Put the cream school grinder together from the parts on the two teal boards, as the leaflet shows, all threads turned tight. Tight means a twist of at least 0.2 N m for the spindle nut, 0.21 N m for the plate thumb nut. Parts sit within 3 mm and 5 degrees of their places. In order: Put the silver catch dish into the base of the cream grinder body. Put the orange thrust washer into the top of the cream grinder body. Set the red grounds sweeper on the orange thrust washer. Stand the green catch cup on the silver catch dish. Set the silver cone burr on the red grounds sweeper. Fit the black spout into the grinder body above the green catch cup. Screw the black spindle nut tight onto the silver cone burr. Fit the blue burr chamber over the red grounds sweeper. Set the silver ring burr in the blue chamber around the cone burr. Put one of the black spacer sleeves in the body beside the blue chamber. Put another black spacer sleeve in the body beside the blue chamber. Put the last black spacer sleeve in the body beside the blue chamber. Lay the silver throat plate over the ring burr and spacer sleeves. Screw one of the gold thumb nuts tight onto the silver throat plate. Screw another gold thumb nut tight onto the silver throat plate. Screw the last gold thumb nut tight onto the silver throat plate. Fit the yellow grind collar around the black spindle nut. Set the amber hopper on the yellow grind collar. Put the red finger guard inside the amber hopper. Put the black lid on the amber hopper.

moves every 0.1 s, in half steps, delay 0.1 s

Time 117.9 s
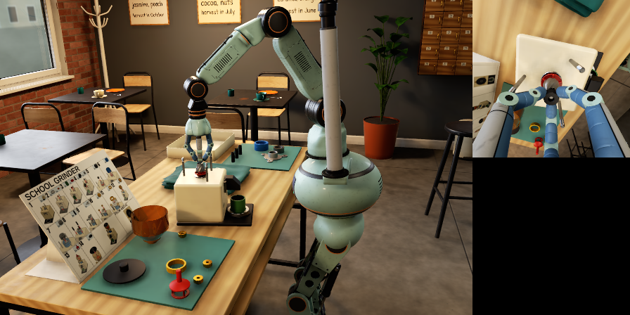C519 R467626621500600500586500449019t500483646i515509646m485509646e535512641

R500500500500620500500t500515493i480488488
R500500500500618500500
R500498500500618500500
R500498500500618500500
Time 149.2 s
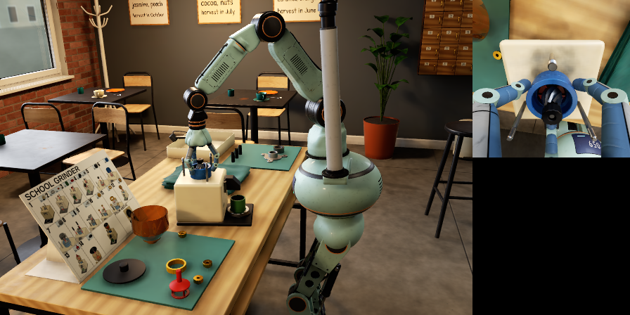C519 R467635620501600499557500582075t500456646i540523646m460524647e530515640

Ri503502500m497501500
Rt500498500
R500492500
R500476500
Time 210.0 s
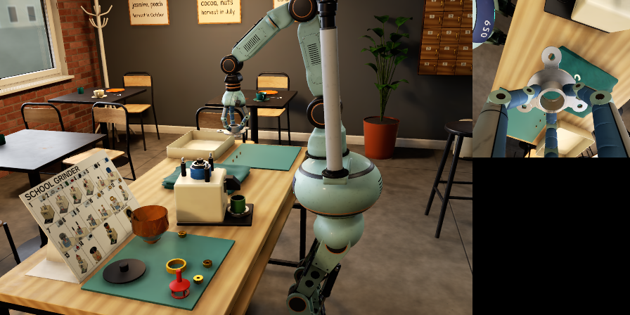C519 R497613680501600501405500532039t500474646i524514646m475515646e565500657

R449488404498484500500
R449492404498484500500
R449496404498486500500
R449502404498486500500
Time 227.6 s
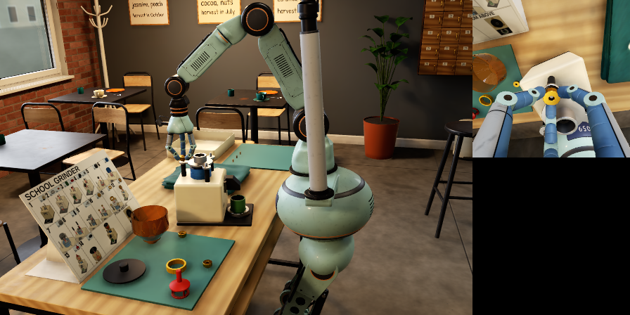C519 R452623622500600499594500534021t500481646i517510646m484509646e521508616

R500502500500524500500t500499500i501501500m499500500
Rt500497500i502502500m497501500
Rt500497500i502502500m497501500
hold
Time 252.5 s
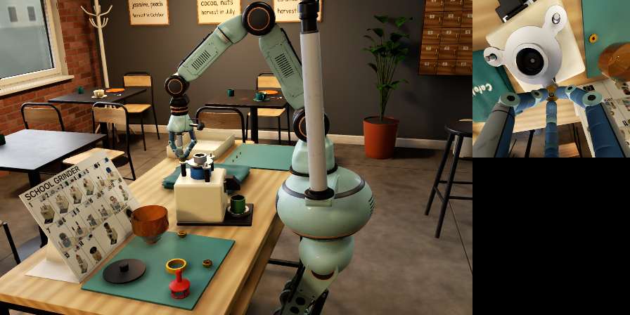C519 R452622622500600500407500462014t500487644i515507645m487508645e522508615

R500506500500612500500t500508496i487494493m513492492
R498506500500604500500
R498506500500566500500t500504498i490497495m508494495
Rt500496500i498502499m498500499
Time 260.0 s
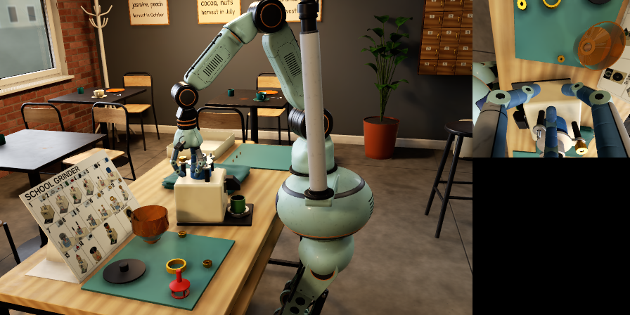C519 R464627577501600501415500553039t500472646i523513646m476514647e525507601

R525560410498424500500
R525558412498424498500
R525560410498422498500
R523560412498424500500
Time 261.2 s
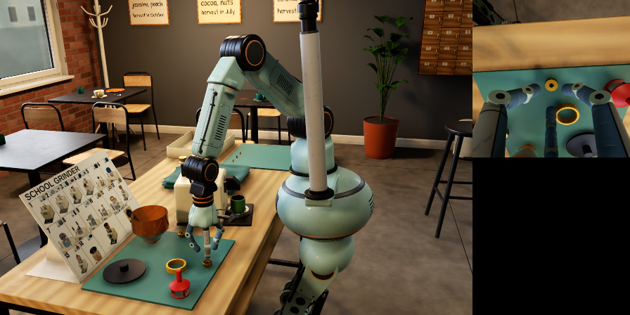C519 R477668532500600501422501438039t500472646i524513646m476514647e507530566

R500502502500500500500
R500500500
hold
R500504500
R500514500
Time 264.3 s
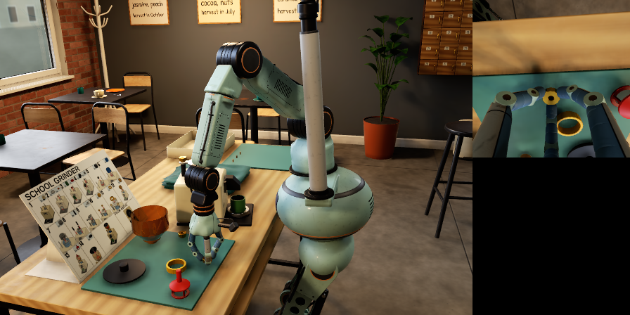C519 R477670532500600500423501436021t500481646i516509645m484510646e507531565

R498414518500466500500
R500408530500448500500
R500412544500432500500
R498418559502422500500
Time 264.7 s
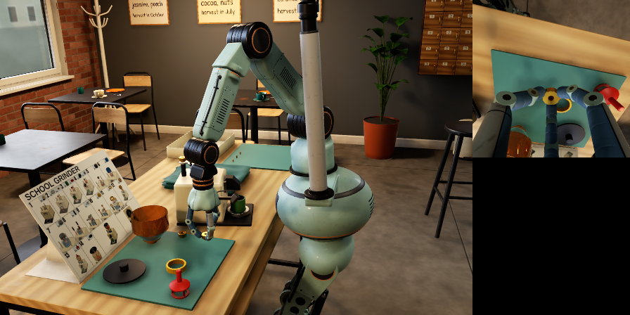C519 R477650539500600500452500413021t500481645i516509645m484510646e515518577

R495430573502416500500
R497442581502416500500
R495450587502416500500
R496452591502416500500m519487488
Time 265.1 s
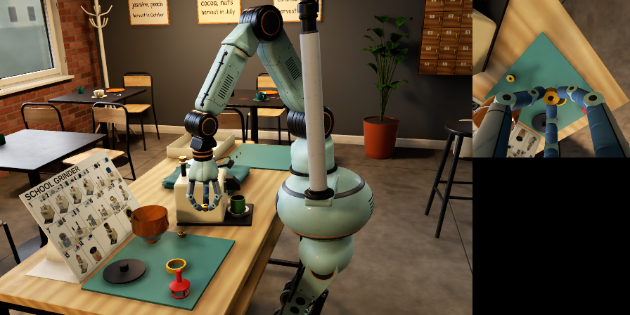C519 R476638554499600500505500400021t500481645i516509645m484510646e522511588

R496456593502416500500
R494460596502414500500
R494462596502414500500
R495462598502416500500
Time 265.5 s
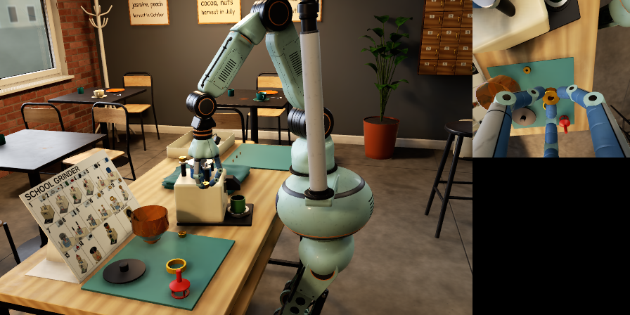C519 R475628574500600499564499423021t500481646i516509645m484509646e530504600

R497464597502420500500
R494466596502426500500
R496468591502442500500
R496472579502464500500
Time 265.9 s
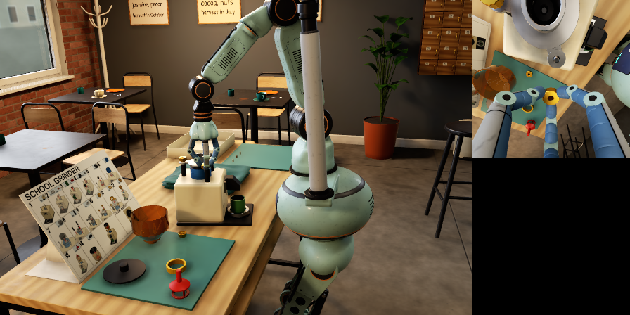C519 R474620595500600498595499470021t500481646i516509645m484509646e539501609

R496478561502480500500
R495486539
R496494519
R499498506
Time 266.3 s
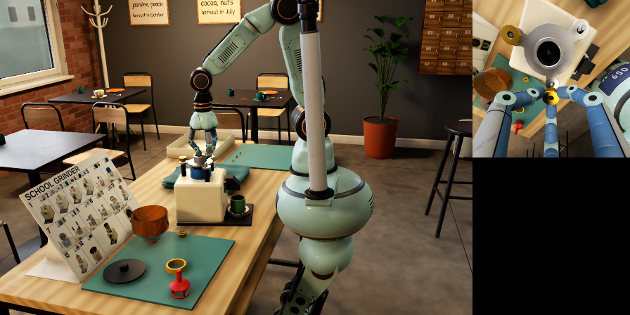C519 R474616606500600499598500483021t500481646i516509645m484509646e543500611

hold
hold
R502510498
R502522498
R500524500
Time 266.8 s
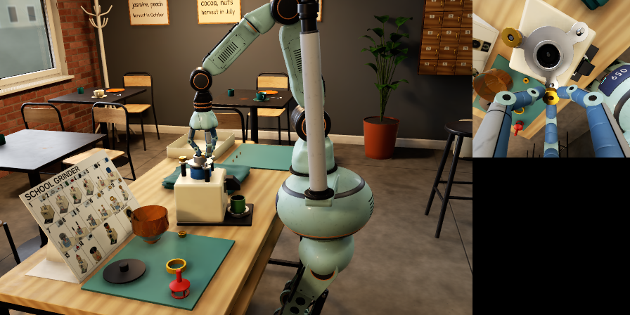C519 R474618607500600499598499482021t500481646i516509645m484509646e542501611

R500520500
R500518500
R500518500
hold
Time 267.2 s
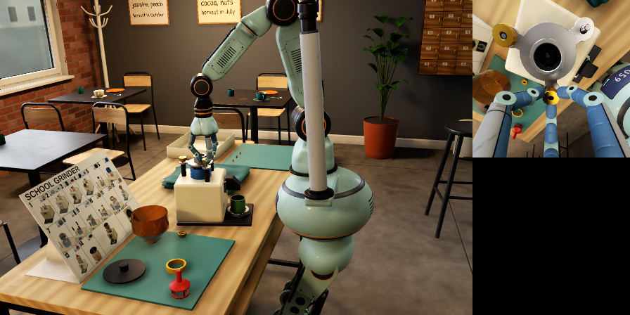C519 R474622607500600499598499482021t500481646i516509645m484509646e539501611

R500502500
hold
hold
R500500500500548500500t500513494i484491491m518487489
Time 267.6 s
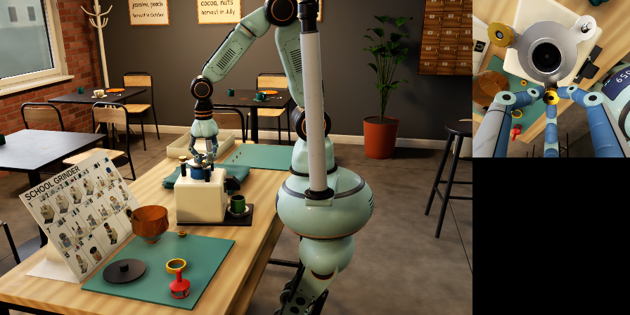C519 R474623607500600499598499482021t500481645i516509645m484509646e538501611

R500500500500598500500
R500500500500618500500t500512495i485492492m517488490
R500502500500616500500m516488490
R498502500500616500500
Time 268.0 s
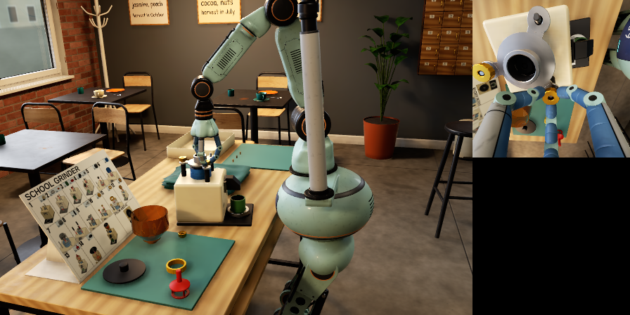C519 R474623607500600499556499417021t500480646i516509645m484509646e539501611

R498500500500618500500t500512495
R500500500500620500500
R500502500500618500500
R500502500500618498500i486493493m516489491
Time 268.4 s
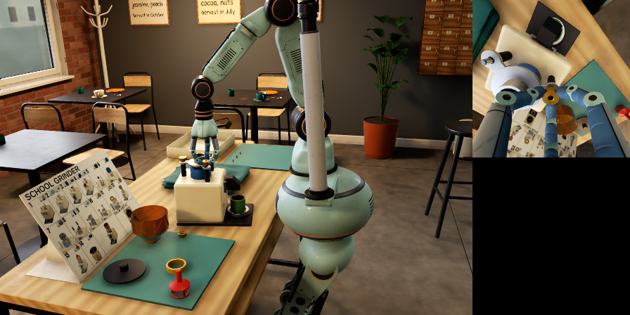C519 R474623606499600500481500402021t500480646i516509645m484509646e539501611

R500500500500618498500
R500500500500620500500
R500502500500618500500
R500502500500618500500
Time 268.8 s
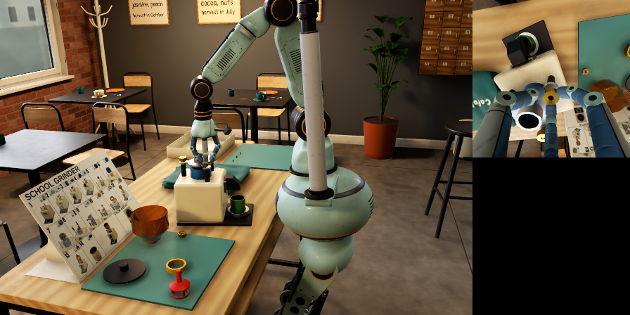C519 R474623607500600500411500454021t500480646i516509646m484509646e538501611

R500500500500618500500
R500500500500616500500
R500502500500618500500
R500502500500616500500
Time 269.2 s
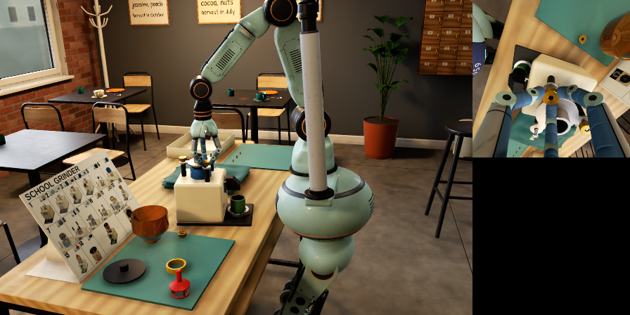C519 R474623607501600500413501550021t500480646i516509646m484509646e538502611

R500500500500618500500
R500500500500620502500
R500502500500618502500
R500502500500616500500
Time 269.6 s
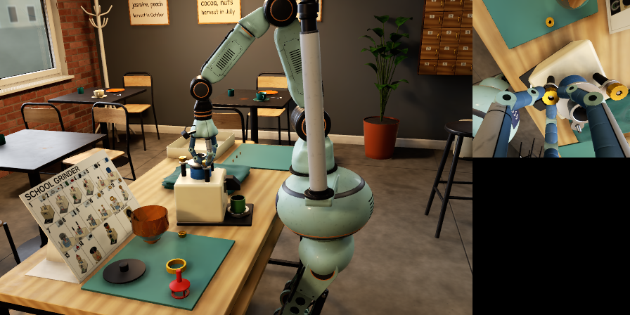C519 R474623607501600500474500597021t500480646i516509646m484509646e538502611

R500500500500616500500
R500502498500618500500
R500502498500620500500
R500502500500618500500
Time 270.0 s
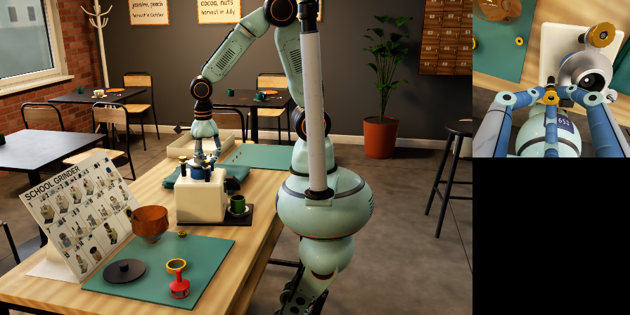C519 R474623607501600499559500581021t500481646i516508646m484510646e538501611

R500502500500608500500t500509496i489495495m511490493
R500500500500570500500t500503499i496498499m504497498
R500502500500526500500t500499500i501500500m499501500
Rt500497500i503501500m498502500
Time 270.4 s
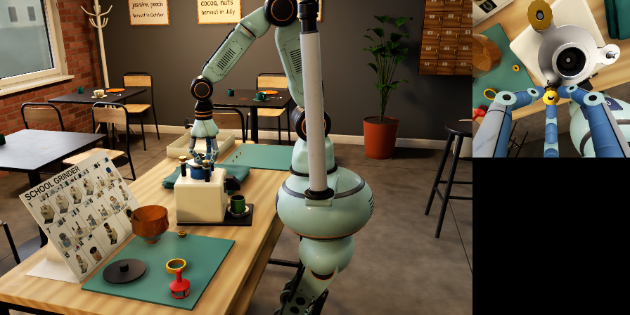C519 R474623607500600499595500530023t500480646i517509646m483510647e538501611

hold
hold
R498498500500490500500t500501500
R498494500500450500500t500500501i501501500m498501500
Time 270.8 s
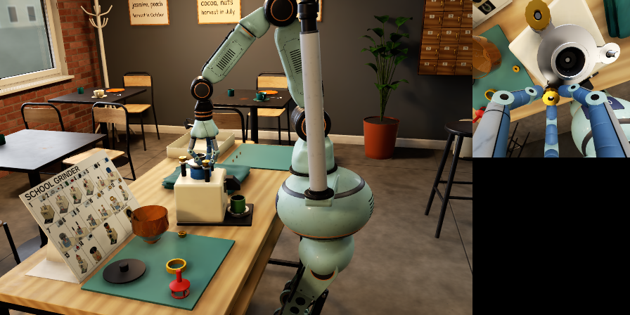C519 R474623607500600499595500532028t500477646i519510646m482511647e538501611

R500492500500406500500t500499500
R500494500500386500500
R500498500500384500500t500499500i501501500m499500500
R500500500500382500500m499500500
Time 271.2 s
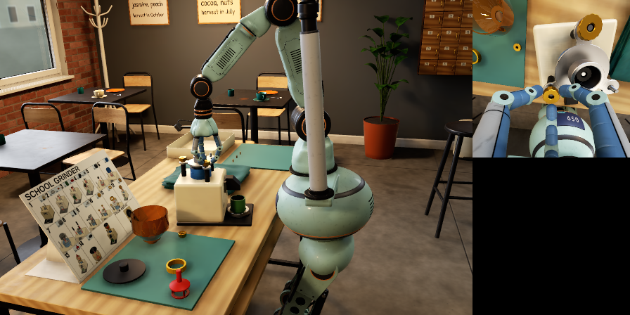C519 R474622607501600499544500590030t500477646i520511646m480512647e539501611

R500500500500382500500
R500500500500382500500
R500500500500382500500i500501501
R500500500500382500500
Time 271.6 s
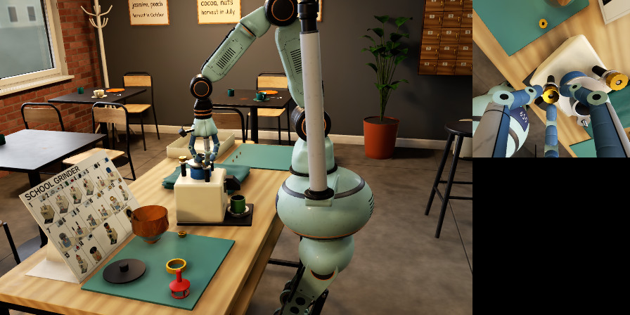C519 R474622607501600500469500595031t500476646i521512646m479512647e539501611

R500500500500380500500
R500500500500382500500
R500500500500384500500
R500500500500382500500
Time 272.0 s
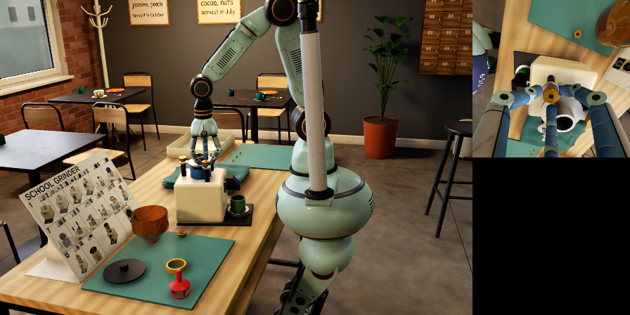C519 R474622607500600500406500534032t500476646i521512647m479512647e539501611

R500500500500382500500
R500500500500384500500
R500500500500384500500
R500500500502382500500
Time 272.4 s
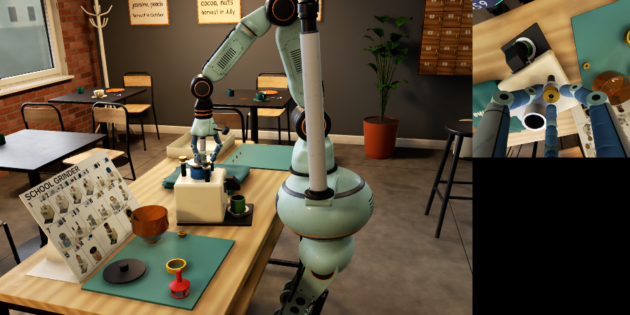C519 R474622607500600500421500439031t500476646i521512647m479512647e539501611

R500500500502384500500
R500500500500382500500
R500500500500382500500
R500500500500384500500
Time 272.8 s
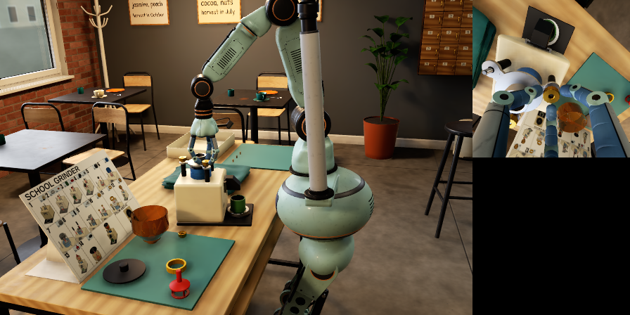C519 R474622607500600500497500400031t500476646i521512647m479512647e539501611

R500500500500382500500
R500500500500384500500
R500500500500384500500
R500500500500380500500
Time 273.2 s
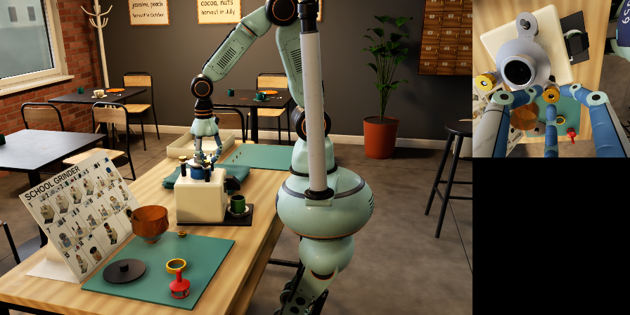C519 R474622607500600499568499427031t500476646i521512647m479512647e539501611

R500500500500390500500t500505500i495497500m504497500
R500502500500430500500
R500504500t500505500i495497500m504497500
Rt500499500i499499499m505498500
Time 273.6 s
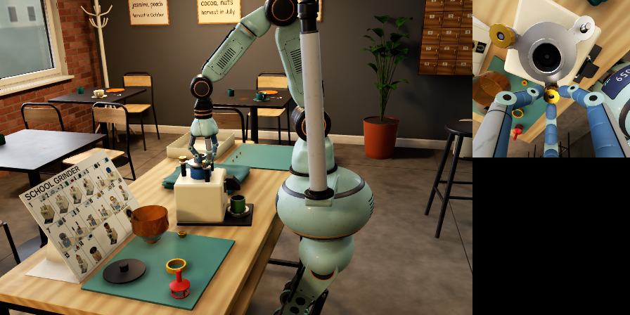C519 R474622607500600499598500482025t500480647i517511647m482510647e539501611

Rt500505498i493495496m506497497
Rt500510496i487492493m512493494
Rt500514494i483490491m516491491
R500502500500508500500t500510496i488493495m510494495
R500502500500550500500t500509496
R500502500500594500500i488492494m511493494
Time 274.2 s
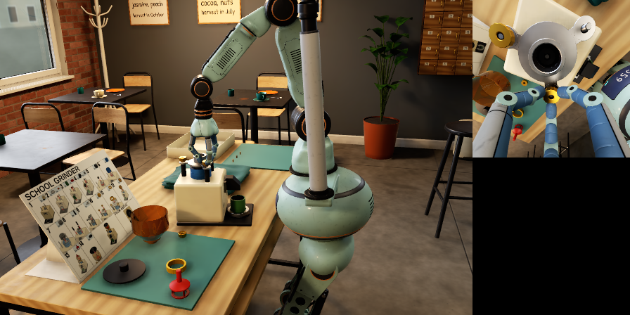C519 R474622607500600499597500475022t500481646i516510647m484510646e539501611

R500502500500612500500t500511495i486492493m512492493
R500502500500618500500t500512494i484491491m514491492
R500502500500620500500t500513494m514490492
R500502500500618500500
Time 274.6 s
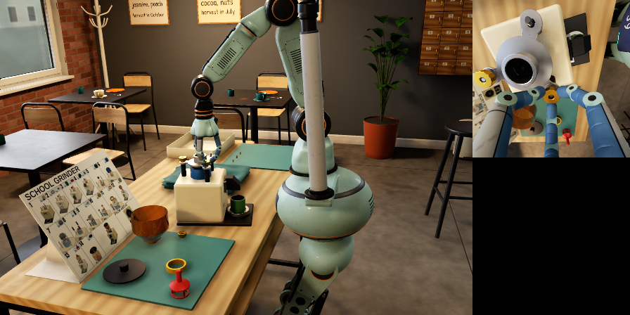C519 R474623607499600499545500411021t500481646i516509646m484510646e539501611

R500502500500618498500
R500502500500620498500
R500502500500618500500
R500500500500618500500
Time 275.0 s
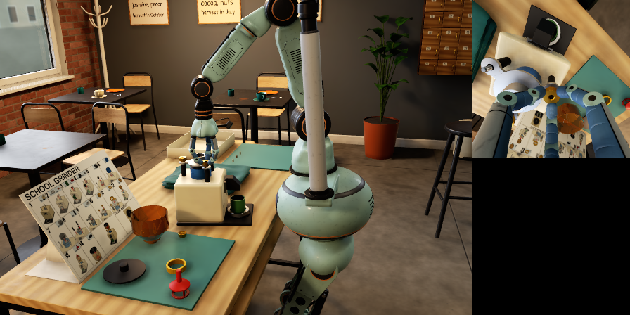C519 R474623607500600500470500405021t500481646i516509646m484510646e539501611

R500500500500620500500m513489492
R500502500500620500500
R500502500500618500500
R500502500500618500500
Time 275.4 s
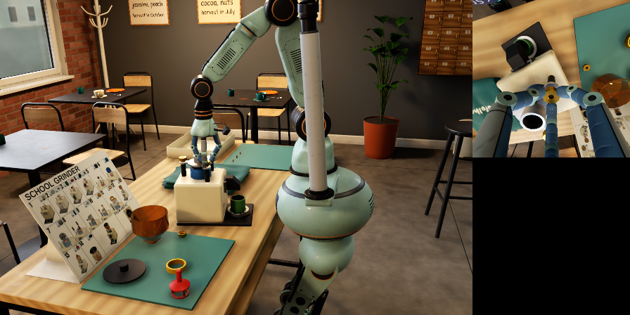C519 R474623607500600500403500474021t500481646i516509646m484510646e539501611

R500502500500618500500
R500502500500618500500i483493492m513488492
R500502500500620500500
R500502500500616500500
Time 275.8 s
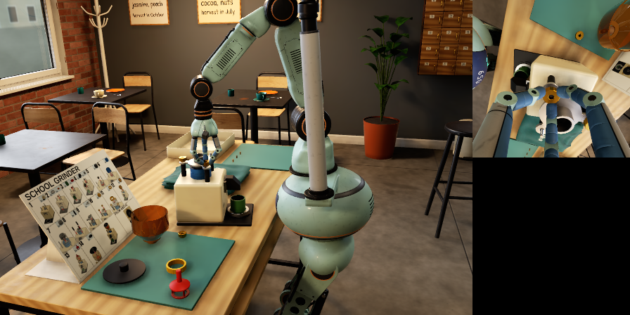C519 R474623607501600500414501550021t500481646i516509646m484510646e538501611

R500502500500616500500
R500502500500620500500
R500502500500618500500i485491492
R500502500500616500500
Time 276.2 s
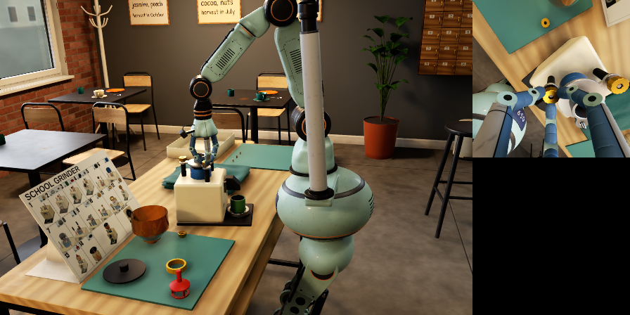C519 R474623607501600500496501600021t500481646i515510646m483509646e538501611

R500502500500618500500
R500502500500618500500
R500502500500618500500
R500502500500610500500t500510496i489492494m511492494
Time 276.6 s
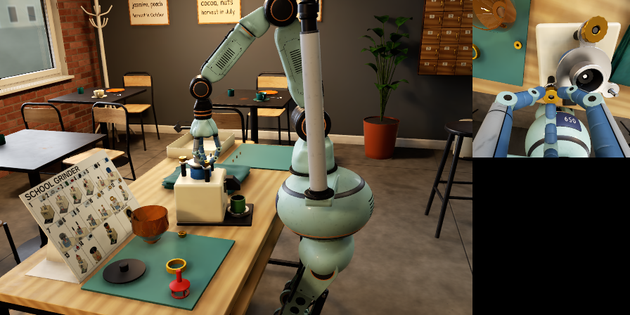C519 R474623607501600499575500566021t500481646i515510646m483509646e538501611

R500502500502568500500t500503498i496497498m504497498
Rt500499500i501501500m499500500
Rt500497500i503502500m497501500
Rt500497500i502502500m497501500
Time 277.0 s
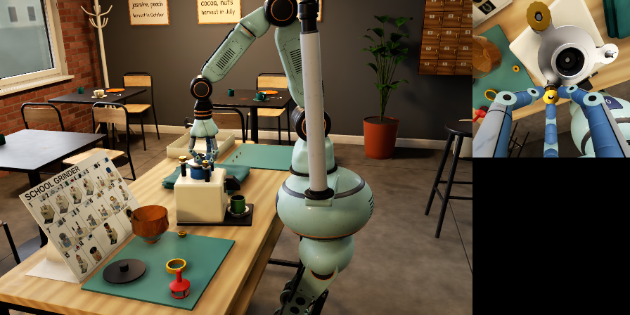C519 R474623607501600499595499530023t500480646i516510647m482510646e538501611

hold
Rt500499500i501501500
Ri502501500m499501500
R500498500500492500500t500499500
R500496500500452500500i502500500
